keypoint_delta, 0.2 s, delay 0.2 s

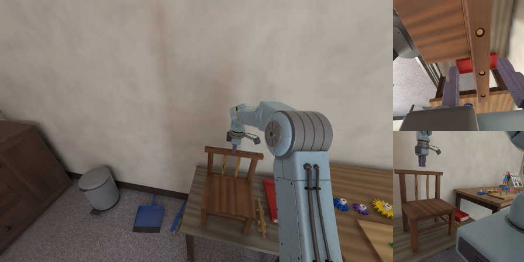R 182 502 568, 0 100 0, 19 0 98, 51. Camera 1488, 0 57 82, 100 0 0

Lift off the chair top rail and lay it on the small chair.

R507535519499500505500500496
